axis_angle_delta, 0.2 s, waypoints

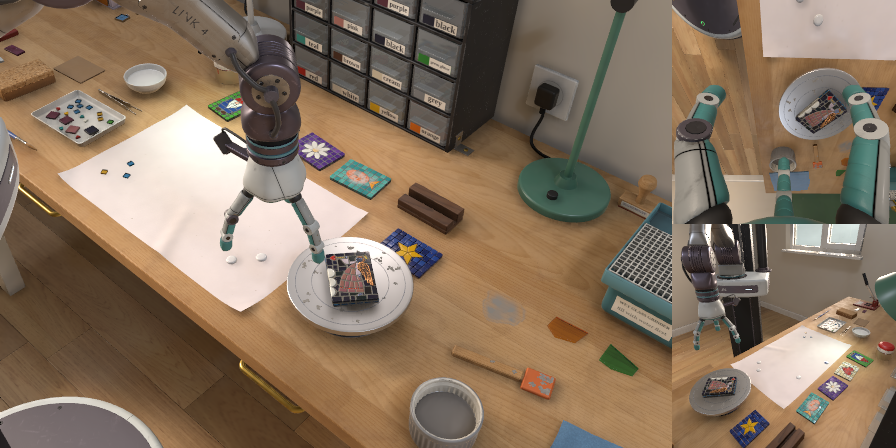R 479 31 930, 1 0 -100, 96 28 1, 119, tips 0 -67 123, 58 34 123, -58 33 123. Camera 494 -616 1561, 7 72 -69, 100 -7 2

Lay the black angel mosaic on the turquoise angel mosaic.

position: -1.0 -0.1 0.5; rotation: -0.18 0.98 -0.03 0.4; thumb: 0.0 0.0 0.0; index: 0.0 0.0 -0.1; middle: -0.1 0.0 0.0
